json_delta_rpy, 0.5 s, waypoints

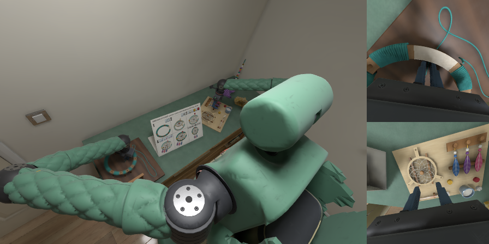R 621 -611 169, 0 1 -100, 40 -92 -1, 41. L 622 216 34, 0 0 -100, -77 -64 0, 12. Base. Camera 62 371 1130, 42 -49 -76, -61 -78 16

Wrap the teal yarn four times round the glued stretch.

{"right": {"position": {"x": -0.1, "y": 0.0, "z": 0.0}}, "left": {"position": {"x": 0.1, "y": 0.1, "z": -1.0}, "rotation": {"roll": 0.1, "pitch": 0.1, "yaw": 0.0}, "grip": 0.02}}
